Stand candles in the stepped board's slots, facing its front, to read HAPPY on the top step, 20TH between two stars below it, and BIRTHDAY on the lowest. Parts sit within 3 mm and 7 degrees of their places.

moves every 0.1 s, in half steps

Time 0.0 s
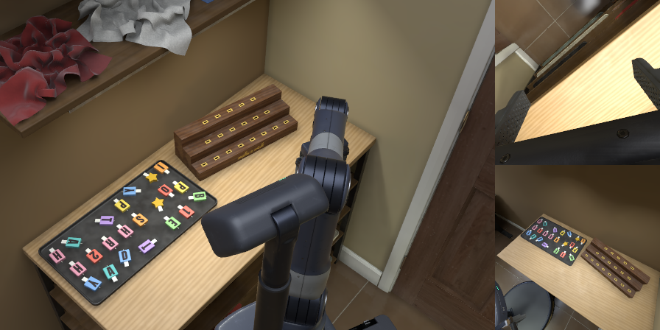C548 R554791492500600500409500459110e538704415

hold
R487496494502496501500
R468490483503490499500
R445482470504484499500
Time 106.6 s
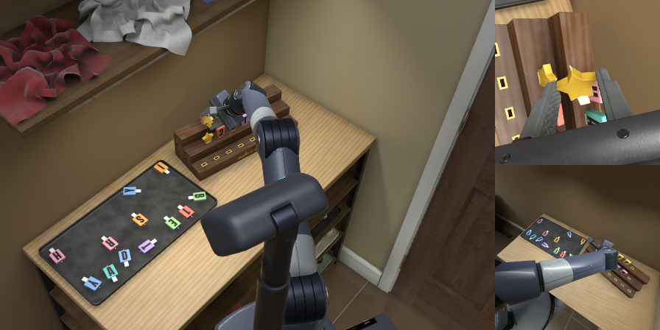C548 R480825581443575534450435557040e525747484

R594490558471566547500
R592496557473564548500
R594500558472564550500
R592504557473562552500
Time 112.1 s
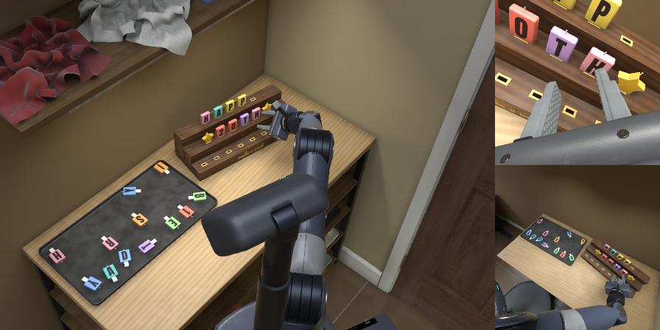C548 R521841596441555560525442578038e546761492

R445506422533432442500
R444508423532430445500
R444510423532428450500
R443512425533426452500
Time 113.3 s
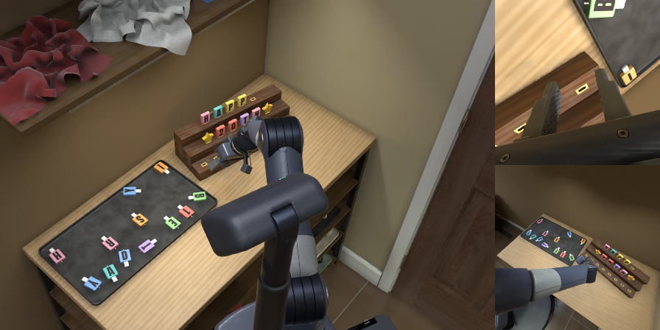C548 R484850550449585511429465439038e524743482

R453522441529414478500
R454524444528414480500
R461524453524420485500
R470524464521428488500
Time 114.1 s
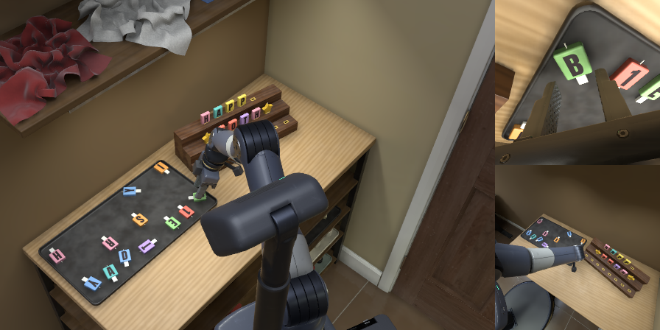C548 R471860535466594495512499401038e510746480

hold
R503500499500498500500
hold
hold
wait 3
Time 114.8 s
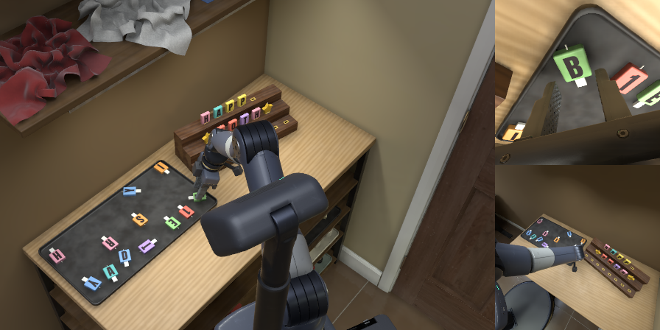C548 R471860535467594495516500401038e510746480

R503498499
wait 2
R502498501
hold
R501504498
R501514496499498502500
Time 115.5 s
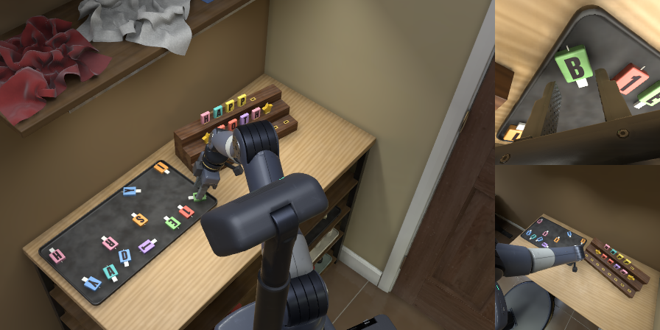C548 R471861535467594495516500401038e510747481

R501520496
R503518499
R501514498
R501512498
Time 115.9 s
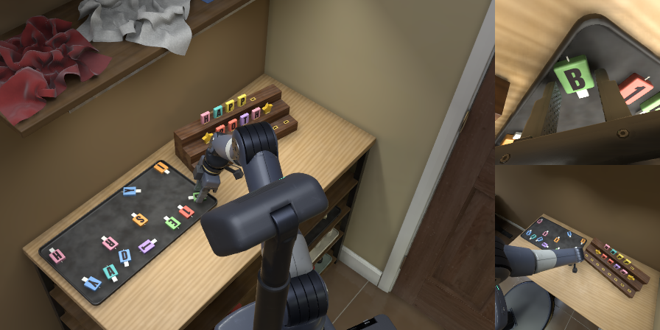C548 R471865535466594494516500401038e510749482

R501508498
hold
R501500498502498501496
hold
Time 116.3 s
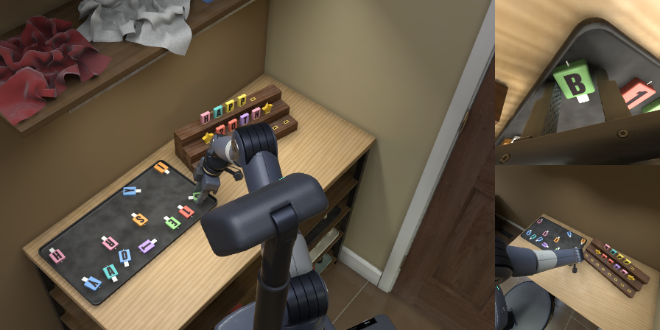C548 R471866535466594494517500401036e510750483

R502498501500500500496
R502498501
R501498498500500500496
R501498498
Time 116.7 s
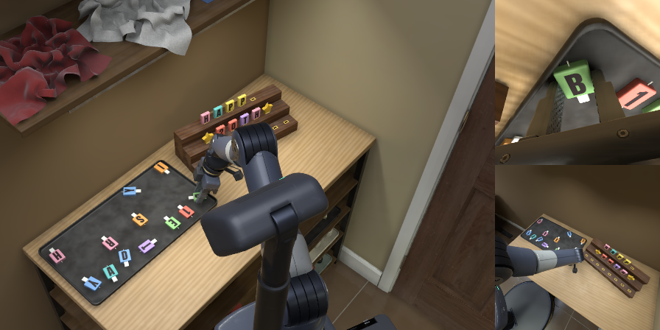C548 R471866535466594494517500401032e510750483

hold
hold
R503492499500500500506
R501478498
R501470498497508503500
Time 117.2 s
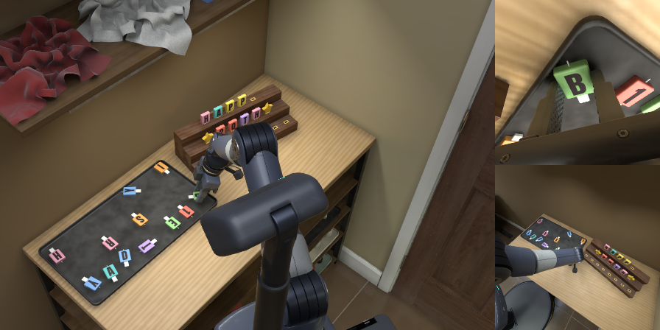C548 R471864535466594494517500401031e510749482

R502472501493524508500
R503476503487540514500
R505474504478554520500
R506472508473566524500
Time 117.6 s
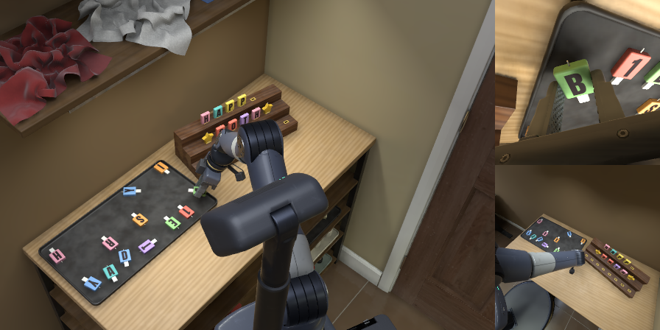C548 R471859535456590496490490401031e514746481

R507470511467574529500
R508472513464576530500
R509476516460576531500
R507478515458576530500
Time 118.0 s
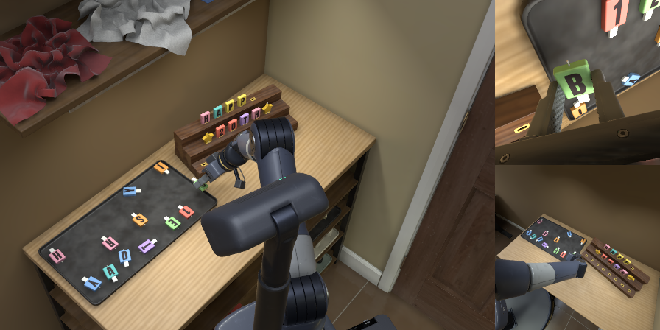C548 R473853539437578504444459428031e520744482

R509480518457574532500
R509480518457572534500
R509482518454570535500
R506484519452568536500
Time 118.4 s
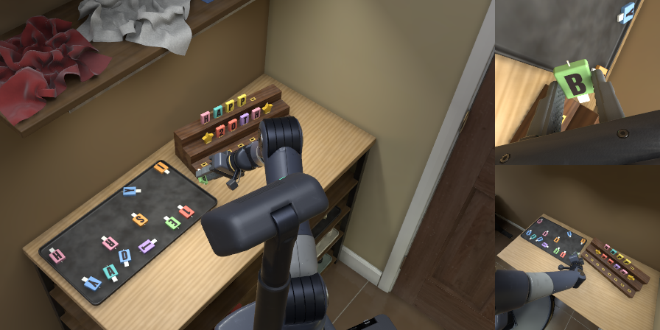C548 R474849543426564519433427484031e525744482

R506486519451568538500
R507486522451568538500
R507486522450566540500
R507486522450564542500
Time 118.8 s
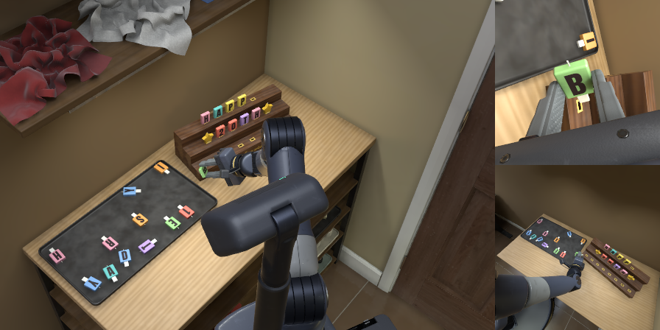C548 R476847548423552537464417542031e526744483

R507488523451562544500
R504490525452560547500
R504494525451560549500
R503494527453560549500
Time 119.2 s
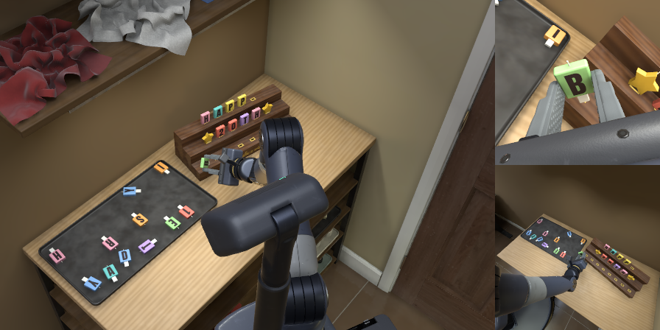C548 R477845553428542554519437575031e525745483

R501496528454560552500
R499500527457554551500
R497502527462548548500
R496504524471538541500
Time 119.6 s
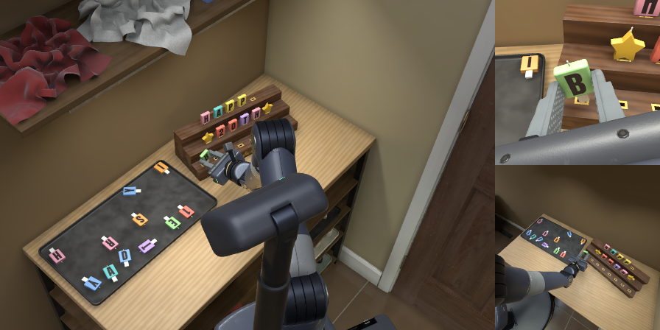C548 R477846559438537570567478571031e520747484

R493506519478530533500
R494506513486520523500
R495504507494512513500
R499502504497506508500
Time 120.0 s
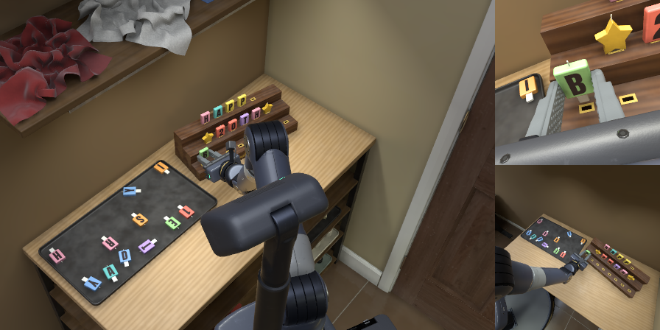C548 R475847563444534575580499560031e516750485

hold
R501498498500500500500
hold
hold
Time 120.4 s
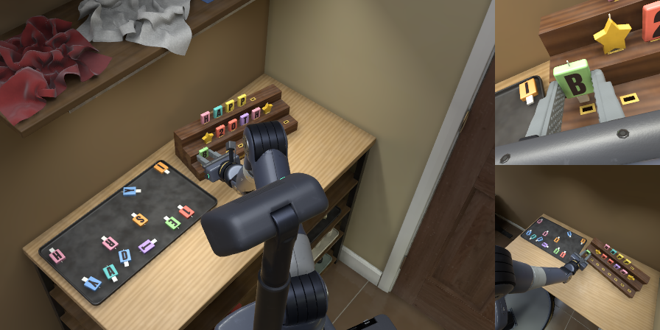C548 R475847563444534576581501559031e516750485

R503502497499500497500
R504508495
R502510494
R501508496
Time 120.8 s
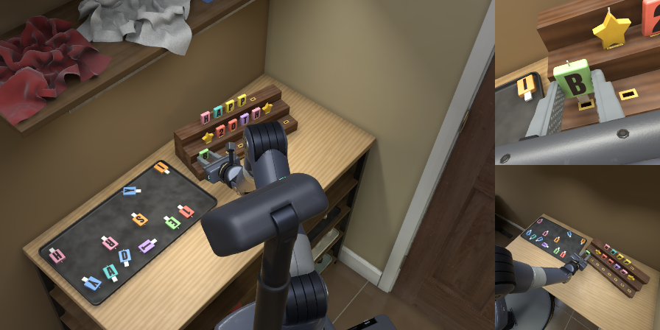C548 R476849562445535575581500559031e516751485

R501508498
R503508499501500498500
R503510499
R501510498
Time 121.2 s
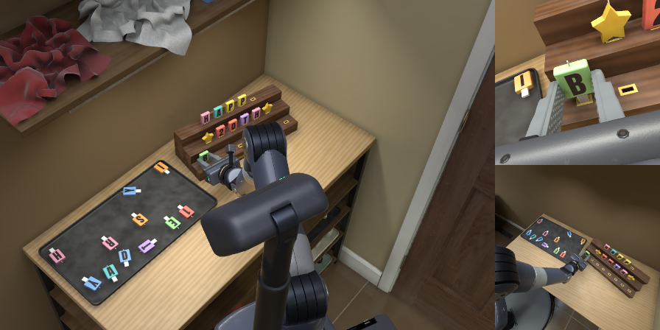C548 R476851562445536575581500559031e516753486

hold
hold
hold
R503506499
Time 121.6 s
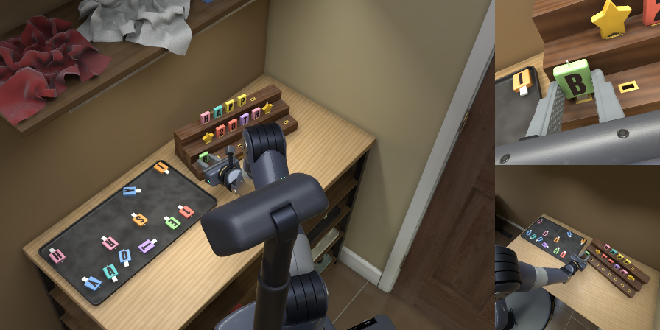C548 R476852562445536576581499559031e516753486

R503514499
R501514498
R501508498500500500510
R501502498500500500506
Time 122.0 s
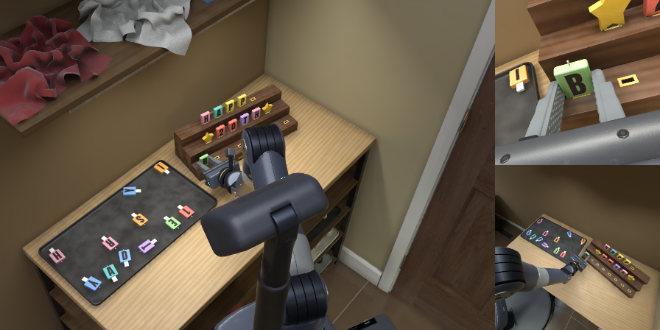C548 R476855562445536576581500559036e515756487

hold
hold
R503496497
R508488488
R515480482499498502500
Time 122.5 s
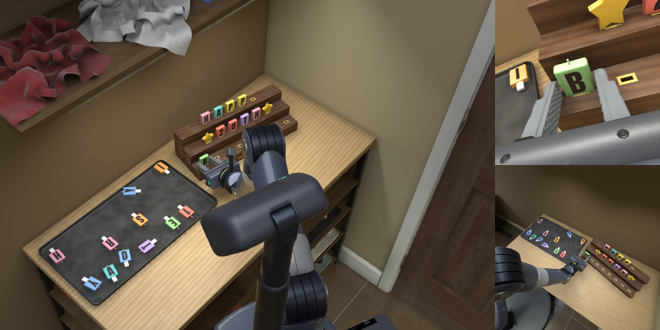C548 R476854561445536576581500559037e516755487

R516468478497496503500
R512458479494494506534
R502442475488488511500
R491432471481478512500
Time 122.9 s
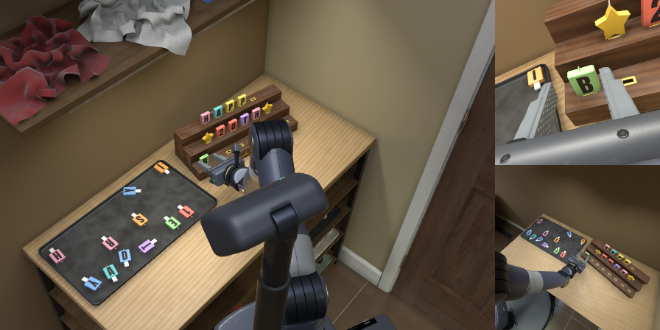C548 R478845557439537571577507563051e520746483

R473436474475470510500
R458448479471466505500
R447466488470466494500
R441480492472468484500
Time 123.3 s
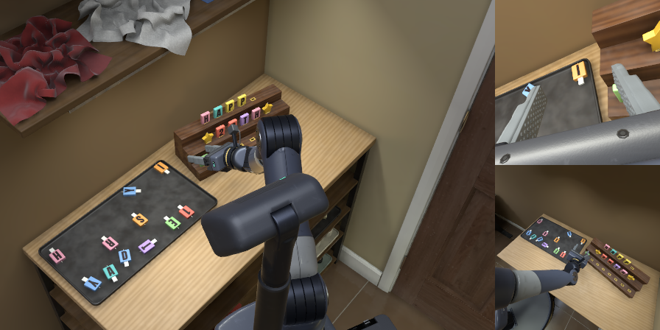C548 R470834553424546546561523576071e523738478

R438494495475474474500
R439506498478480467500
R438520502484486461500
R439530504489492458500
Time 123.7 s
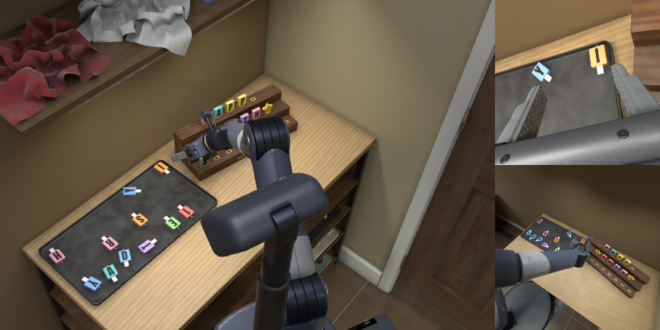C548 R456835553432568525553523581071e514740477

R441544505494500456500
R447556505498506457500
R456568504500508462500
R472570503502508469500
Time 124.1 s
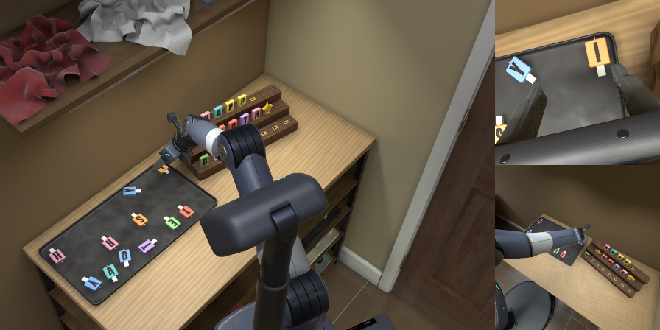C548 R444848555456587523560509580071e501749478

R485562501503506478500
R492552499503506486500
R498536499501504492500
R500518500
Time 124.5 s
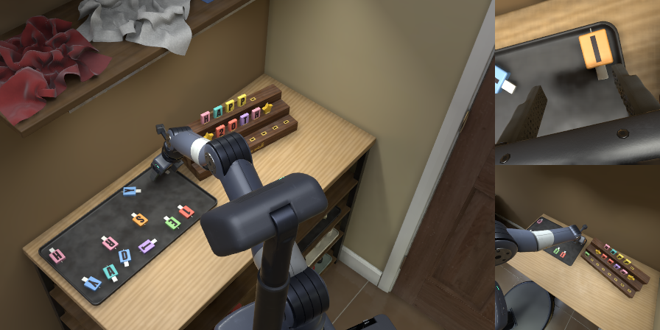C548 R441859555468591526563500577071e494757479

R503506499
hold
R503498499
hold
R503500499
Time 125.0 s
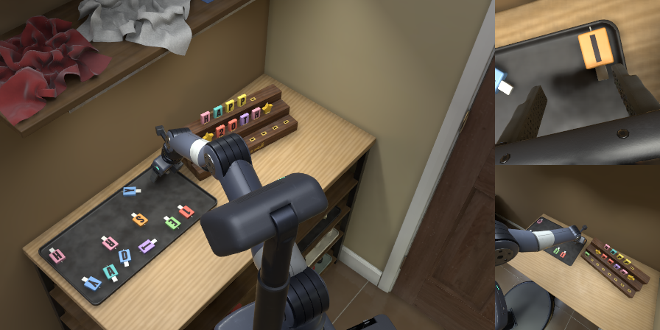C548 R441860555468591526563500577071e494758480

R503510499
R503522499498502499500
R503524499
R503522499
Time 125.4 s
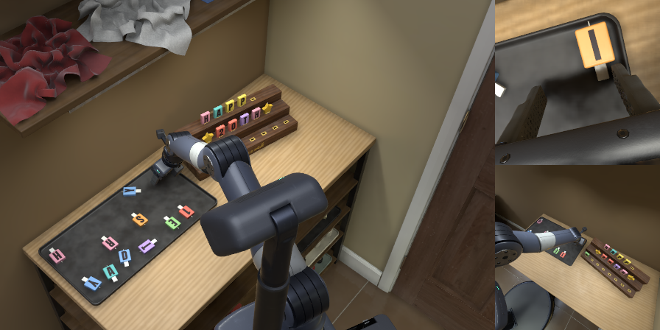C548 R441865555469592525564500577071e493761481

R501512498
hold
R503500499
R502498501499500502496
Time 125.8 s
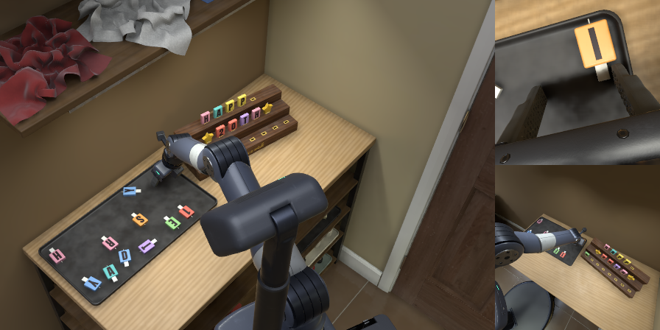C548 R441866555469592525564501577070e493762481

hold
R501498498500500500496
hold
R501498498500500500496
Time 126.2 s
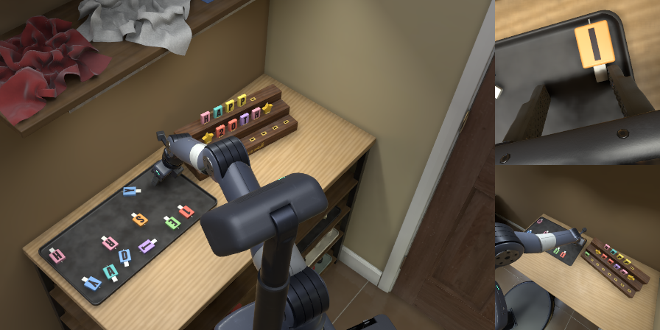C548 R441866555469592525564501577059e493762481

hold
R503498499500500500496
hold
R503498499500500500496
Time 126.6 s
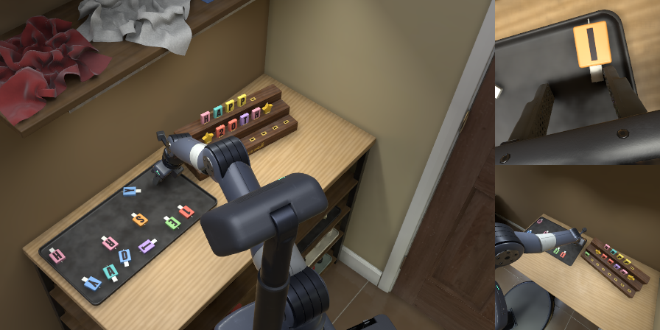C548 R441866555469592525564501577052e493762481

hold
R502498501502500501496
hold
R501498498500500500496
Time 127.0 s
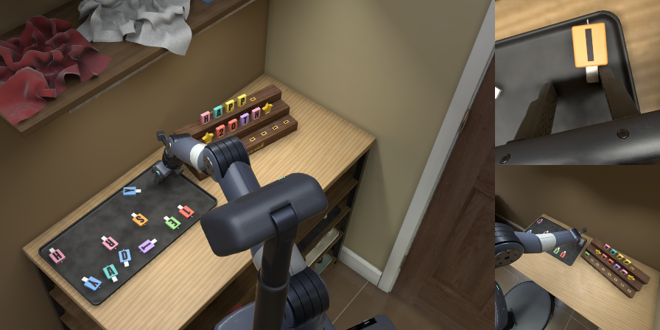C548 R441866555469591526564500577043e493762481

hold
R501498498500500500496
hold
R503498499500500500496
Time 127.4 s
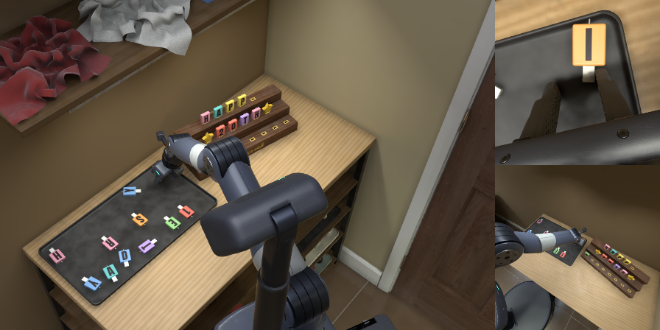C548 R441866555469592525564500577035e493762481

hold
R502498501500500500496
hold
R503500499500500500496
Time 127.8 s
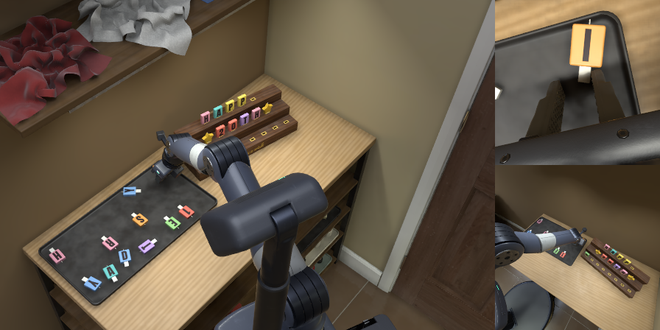C548 R441866555469592525564500577028e493762481

hold
R501498498500500500496
hold
R501498498499500502496
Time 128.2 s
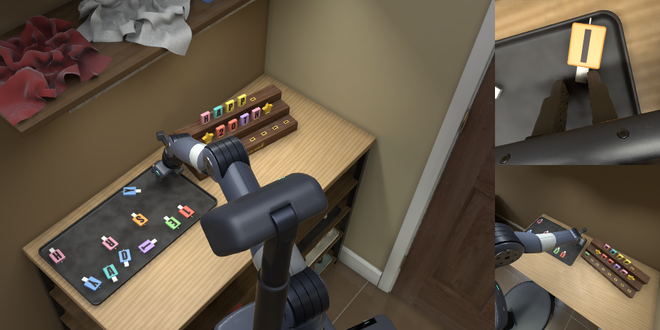C548 R441866555469592525564501577020e493762481

hold
R503498499500500500496
hold
R500498500500500500496
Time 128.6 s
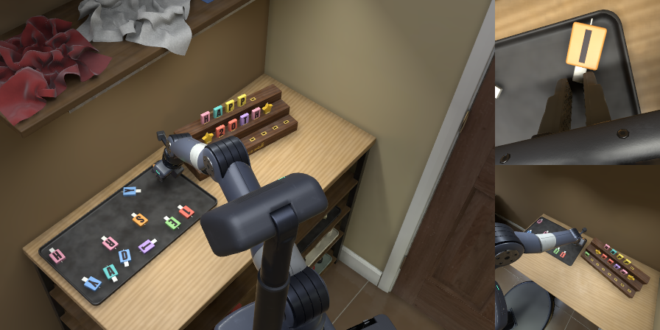C548 R441866555469592525564501577012e493762481

hold
R503498499502500501497
R503498499
R501498498500500500497
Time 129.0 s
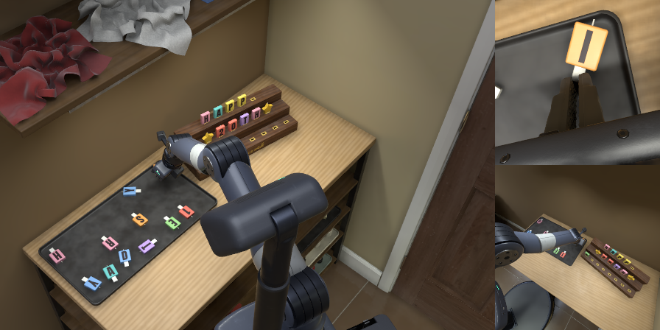C548 R441866555469591526564500577002e493762481

hold
R503498497
R512496489
R520494479
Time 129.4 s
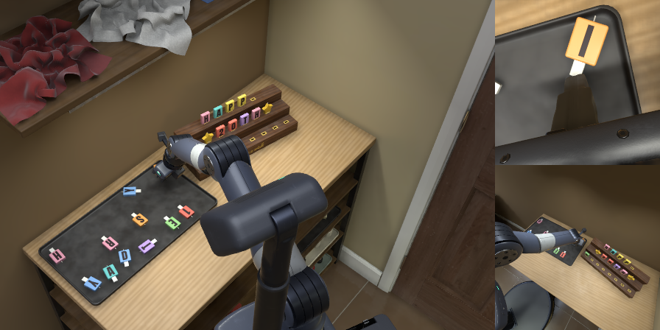C548 R443866553469592525564501577000e493761481

R527494471
R528496467
R528498467
R528498467
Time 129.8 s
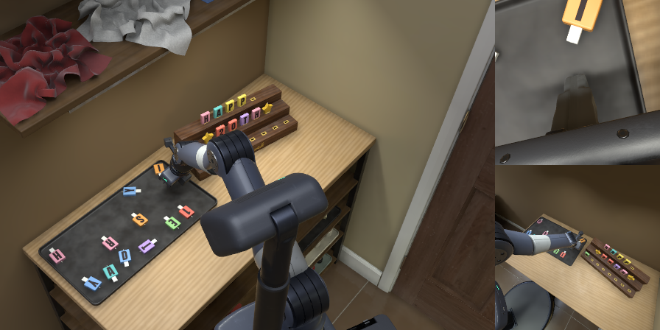C548 R448866547469591526564500577000e496754478

R530498468
R530498468
R530498468
R528498469
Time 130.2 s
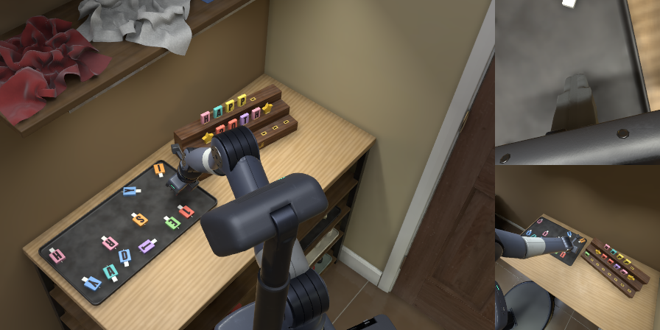C548 R454865540469591526564500577000e498748476

R524502474
R517504481500498500516
R510502489
hold
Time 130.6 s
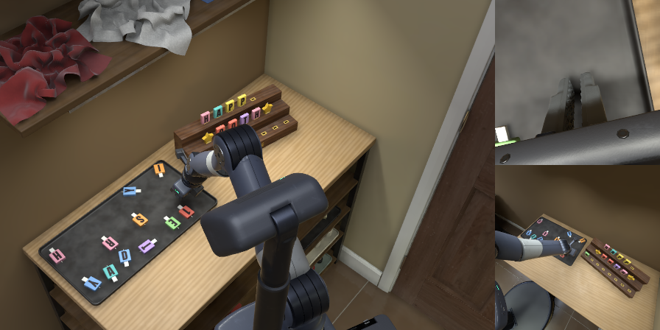C548 R457866537469591526564500577015e500746475

hold
R503496499
R503486499
R501472498498500499500
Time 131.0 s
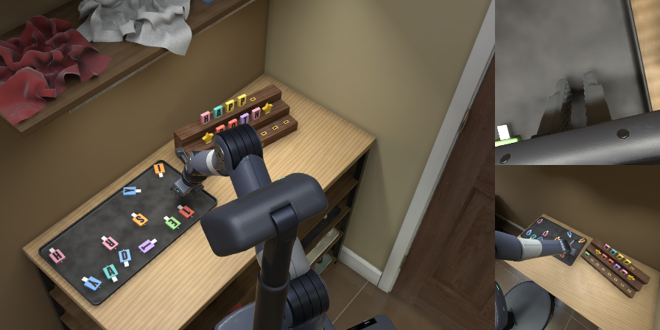C548 R457864536469592525564501577016e500745475

R497466501492498497500
R494466504487496495522
R494472506480496491500
R491478507477496486500
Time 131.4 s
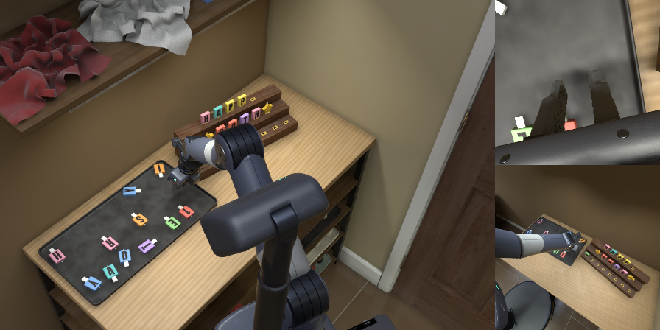C548 R456858538473595513562506578030e501744474

R489486509477496480500
R488490511479496474500
R488496511482498473500
R489502509485500471500
